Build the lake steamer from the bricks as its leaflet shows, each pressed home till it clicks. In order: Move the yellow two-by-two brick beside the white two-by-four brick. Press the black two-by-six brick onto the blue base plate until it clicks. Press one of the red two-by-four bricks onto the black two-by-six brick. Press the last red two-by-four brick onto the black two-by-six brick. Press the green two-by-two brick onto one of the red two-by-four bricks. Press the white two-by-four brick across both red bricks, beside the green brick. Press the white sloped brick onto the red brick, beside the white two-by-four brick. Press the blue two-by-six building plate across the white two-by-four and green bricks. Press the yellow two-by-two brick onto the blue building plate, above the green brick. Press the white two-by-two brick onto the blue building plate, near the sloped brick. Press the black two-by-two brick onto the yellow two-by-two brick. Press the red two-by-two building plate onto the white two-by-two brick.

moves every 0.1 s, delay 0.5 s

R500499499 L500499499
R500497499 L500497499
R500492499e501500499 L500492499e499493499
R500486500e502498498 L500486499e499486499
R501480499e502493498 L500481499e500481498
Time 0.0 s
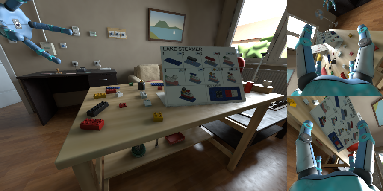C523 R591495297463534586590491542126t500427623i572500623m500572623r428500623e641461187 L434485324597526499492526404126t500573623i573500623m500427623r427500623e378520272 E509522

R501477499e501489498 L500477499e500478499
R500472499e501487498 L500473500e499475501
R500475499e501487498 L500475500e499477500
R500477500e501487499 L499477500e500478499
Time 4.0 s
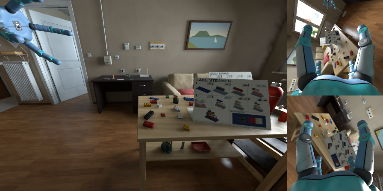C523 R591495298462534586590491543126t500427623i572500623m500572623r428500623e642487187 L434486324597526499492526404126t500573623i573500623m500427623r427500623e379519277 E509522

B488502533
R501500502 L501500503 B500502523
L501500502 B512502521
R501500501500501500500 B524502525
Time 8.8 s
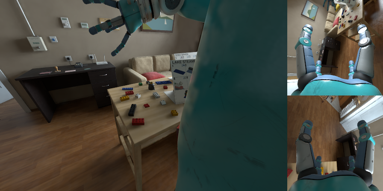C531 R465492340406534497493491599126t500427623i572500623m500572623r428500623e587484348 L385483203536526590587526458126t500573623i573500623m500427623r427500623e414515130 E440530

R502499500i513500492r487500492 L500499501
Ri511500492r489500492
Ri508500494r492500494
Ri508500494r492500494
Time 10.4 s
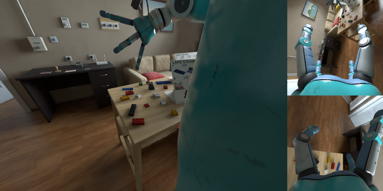C531 R479506344415553496490493599100t500443624i596500609m500556624r404500609e595482342 L384483204536526590587526458126t500573623i573500623m500427623r427500623e414515131 E440530

R537537509501499483500t500507500m500488500
R537537509501499483500t500507500m500494500e503489498
R537537509501499483500t500511499m500495499e501486501
R537538509501499483500t500512499
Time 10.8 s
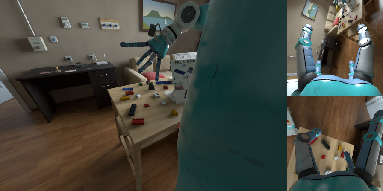C531 R496524348431572495487494599080t500450624i596500609m500544624r404500609e603482336 L384483204536526590587526458126t500573623i573500623m500427623r427500623e414515131 E440530

R537537509502499483500t500507498i499500501m500486496r501500501
R537537509502499483500t500503500i500500499m500499500r500500499
R537537509502499483500t500505499i499500500m500493498r501500500
R535537509502499484500t500514497i498500502m500486495r502500502
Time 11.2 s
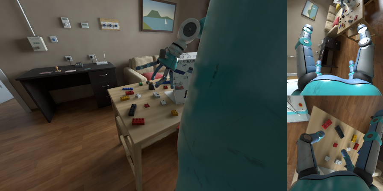C531 R512541352452587495484496599061t500459624i596500609m500533624r404500609e605479333 L384483204536526590587526458126t500573623i573500623m500427623r427500623e414515131 E440530

R532536508502499485500t500501500i502500498m500499500r498500498
R527534507502499486500t500497501i502500498m500507502r498500498
R518528504501499490500i503500497r497500497
R509521502501500495500i503500497r497500497
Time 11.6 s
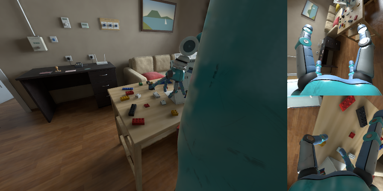C531 R529558356475597497482498598045t500468622i595500610m500526622r405500610e604475335 L384483203536526590587526458126t500573623i573500623m500427623r427500623e414515131 E440530

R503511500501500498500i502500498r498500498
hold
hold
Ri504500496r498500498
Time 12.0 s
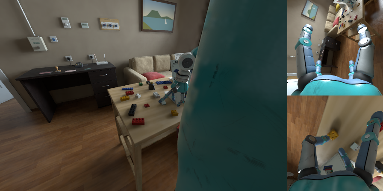C531 R542574360497600500480500598040t500471622i593500611m500525622r407500611e599477339 L384483203536526590587526458126t500573623i573500623m500427623r427500623e414515131 E440530

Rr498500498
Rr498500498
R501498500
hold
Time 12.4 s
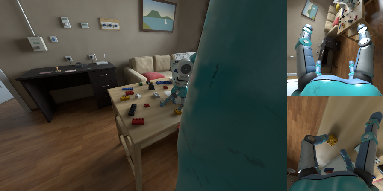C531 R543579360500600500480500598047t500469623i592500612m500530623r408500612e598482340 L384483203536526590587526458126t500573623i573500623m500427623r427500623e414515131 E440530

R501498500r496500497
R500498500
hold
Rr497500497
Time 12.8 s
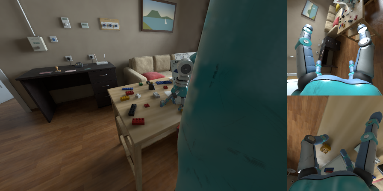C531 R543579360500600500480500598047t500469623i592500612m500530623r410500614e598482340 L384483204536526590587526458126t500573623i573500623m500427623r427500623e414515131 E440530

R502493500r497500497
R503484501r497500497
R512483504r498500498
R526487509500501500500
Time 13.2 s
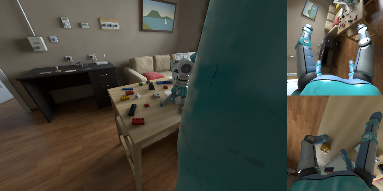C531 R543578360500600500480500598047t500469623i592500612m500530623r407500612e599481340 L384483204536526590587526458126t500573623i573500623m500427623r427500623e414515131 E440530

R534496513500502500500
R533505513r498500498
R524511509500501500500r498500498
R513514504r498500498
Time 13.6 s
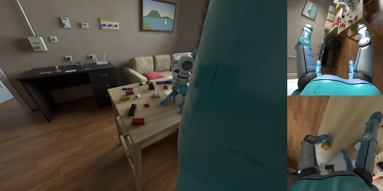C531 R546574361500600500480500598047t500469623i592500612m500530623r407500612e599475340 L384483204536526590587526458126t500573623i573500623m500427623r427500623e414515131 E440530

R505511501
hold
R500500500r496500497
hold
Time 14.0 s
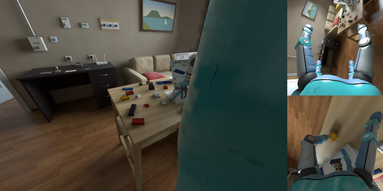C531 R558574366500600500482500598047t500469623i592500612m500530623r409500613e603472336 L384483204536526590587526458126t500573623i573500623m500427623r427500623e414515131 E440530

hold
R501504500r497500497
R500512499r497500497
R500518499r497500497
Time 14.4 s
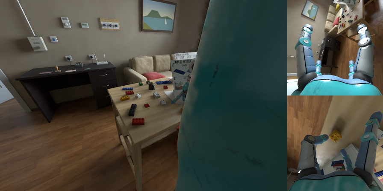C531 R560578367500600500482500598047t500469623i592500612m500530623r410500614e604475335 L384483204536526590587526458126t500573623i573500623m500427623r427500623e414515131 E440530

R500520500r498500498
R501518500
R500513499
R500507499r498500498
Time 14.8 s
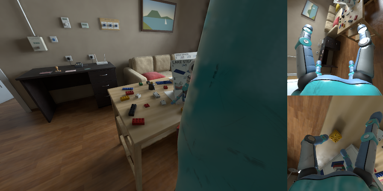C531 R560580367500600500482500598047t500469623i592500612m500530623r407500611e604476336 L384483204536526590587526458126t500573623i573500623m500427623r427500623e414515131 E440530

Rr496500496
R501500500
hold
R500499500
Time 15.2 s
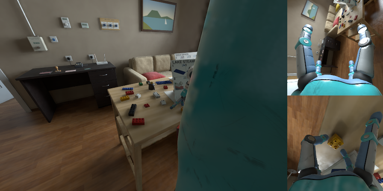C531 R560589366500600500482500598047t500469623i592500612m500530623r408500612e603486335 L384483203536526590587526458126t500573623i573500623m500427623r427500623e414515131 E440530

Rt500508500m500491500
Rt500511500m500489500
Rt500511500m500488500
Rt500504500m500497500
Rt500507497i503500498m500488495r497500497
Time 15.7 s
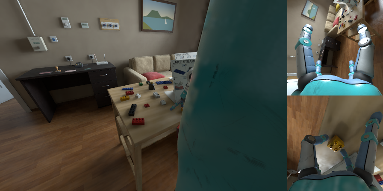C531 R560590366500600500482500598047t500469623i592500612m500530623r408500612e603487335 L384483204536526590587526458126t500573623i573500623m500427623r427500623e414515131 E440530

Rt500517491i501500499m500474485r499500499
Rt500526484i498500502m500464474r502500501
Rt500525484i495500504r503500503
Rt500526484i495500504r504500503
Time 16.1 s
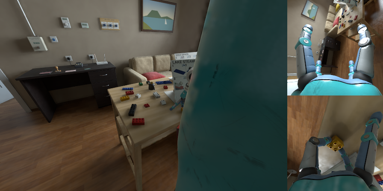C531 R560590366500600500482500598029t500479623i592500612m500521624r408500612e603487335 L384483204536526590587526458126t500573623i573500623m500427623r427500623e414515131 E440530

Rt500525484i495500504
Ri495500503r502500502
hold
hold
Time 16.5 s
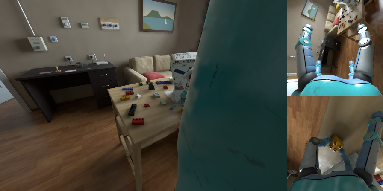C531 R560590366500600500482500598025t500480622i592500613m500519622r412500615e603487335 L384483204536526590587526458126t500573623i573500623m500427623r427500623e414515131 E440530

R499492500i495500503r501500501
R497482500i494500503
R485477499500501500500
R468480499500504500500
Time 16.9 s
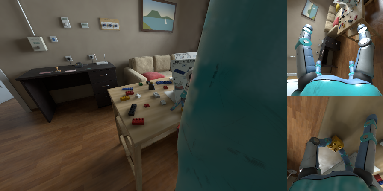C531 R560590366500600500482500598025t500481622i585500617m500519622r414500617e603487335 L384483204536526590587526458126t500573623i573500623m500427623r427500623e414515131 E440530

R455486500500505500500i496500502
R450493499500506500500 L500499500
R449497501500506500500
R449498504500506500500
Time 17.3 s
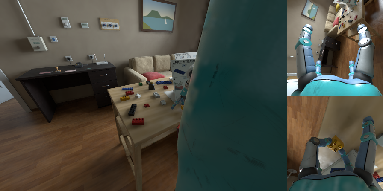C531 R558585366500600500482500598025t500481622i581500619m500519622r416500618e603484335 L384483204536526590587526458126t500573623i573500623m500427623r427500623e414515131 E440530

R452499511500506500500
R455499521500505500500
R461499531500505501500
R470498539500506501500
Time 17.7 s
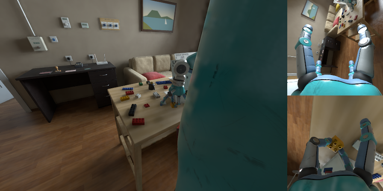C531 R539581366500600500490500599025t500481622i577500621m500519622r415500618e597487340 L384483203536526590587526458126t500573623i573500623m500427623r427500623e414515131 E440530

R477499543500506500500
R481500544500505500500
R484503540501504500500
R488507534501504500500
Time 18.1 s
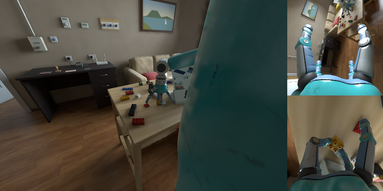C531 R518580373501600500498500600025t500481622i576500622m500519622r415500618e583500346 L384483203536526590587526458126t500573623i573500623m500427623r427500623e414515131 E440530

R492512525501504500500
R495516515501503500500
R498516507
R500512502
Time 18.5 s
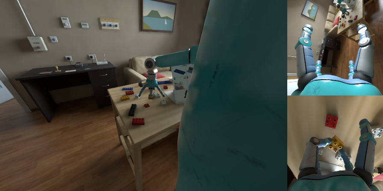C531 R507581391500600499506500600025t500481622i576500622m500519622r415500618e567507350 L384483203536526590587526458126t500573623i573500623m500427623r427500623e414515130 E440530

R501507500
R501502500
hold
hold
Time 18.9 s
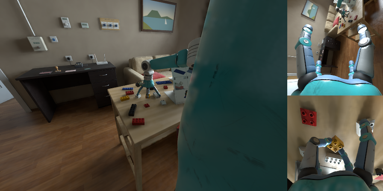C531 R504587401500600500511500599025t500481622i576500622m500519622r415500618e553510352 L384483203536526590587526458126t500573623i573500623m500427623r427500623e414515130 E440530

Rt500518490m500474485
Rt500506498m500492497
Rt500499500m500501500
Rt500498500m500502500
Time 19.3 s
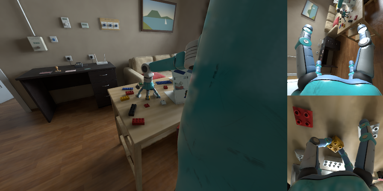C531 R504590401501600500511500599025t500481622i576500622m500519622r415500618e551512351 L384483203536526590587526458126t500573623i573500623m500427623r427500623e414515131 E440530

Rt500497500m500502500
Rt500496500i501500499m500504500
Rt500491500i511500494m500509500r494500496
Rt500493500i512500493m500508500
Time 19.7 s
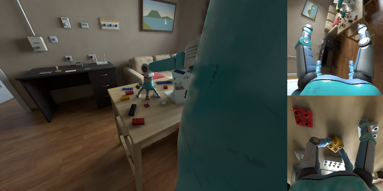C531 R504590401500600500511499599026t500480622i576500622m500520623r415500618e551512351 L384483203536526590587526458126t500573623i573500623m500427623r427500623e414515131 E440530

Ri511500493
Ri511500492r495500496
Rt500499501r495500496
Ri508500494r495500496
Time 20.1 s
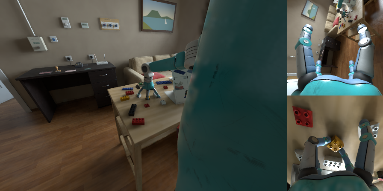C531 R504590401500600501511499599036t500475622i578500621m500525623r415500617e551512351 L384483203536526590587526458126t500573623i573500623m500427623r427500623e414515131 E440530

R500498500i504500497r496500496
Ri503500498
Rr498500498
Rr498500498
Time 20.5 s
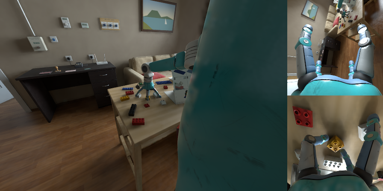C531 R504590401500600500511499599047t500470622i590500613m500530623r409500613e551512351 L384483203536526590587526458126t500573623i573500623m500427623r427500623e414515131 E440530

Rr498500498
R501496499r498500498
R501487498
R503478496501500500500r498500498
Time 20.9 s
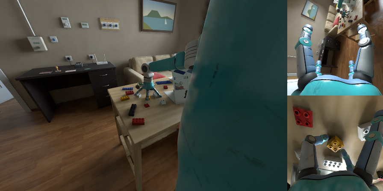C531 R504590401500600500511499599048t500469623i596500609m500531623r407500611e551512351 L384483203536526590587526458126t500573623i573500623m500427623r427500623e414515131 E440530

R508474491507500501500
R513472484514500502500
R517472477518500503500r498500498e553474495
R521473471520500503500r498500498e551470492
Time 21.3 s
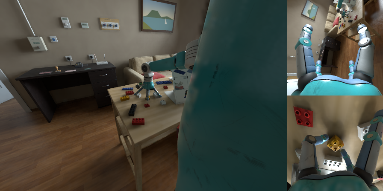C531 R504589401501600501511499599048t500469623i596500609m500531623r408500612e551512351 L384483203536526590587526458126t500573623i573500623m500427623r427500623e414515131 E440530

R523474467521499503500e548470488
R524475464522499503500r497500497e543473485
R525475463522499503500e537478483
R526476463522499504500
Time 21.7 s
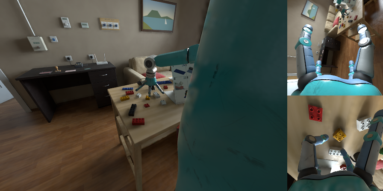C531 R509576395498598519512481597048t500469623i596500609m500531623r409500613e571503350 L384483203536526590587526458126t500573623i573500623m500427623r427500623e414515131 E440530

R526476464523499504500
R525477467522500503500
R522480471519500502500
R518484477516500502500e517504481
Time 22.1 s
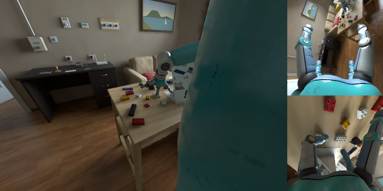C531 R519567383494588547513454588048t500469623i596500609m500531623r410500614e586493346 L384483203536526590587526458126t500573623i573500623m500427623r427500623e414515131 E440530

R512488485511500502500
R506494493505500501500
hold
hold
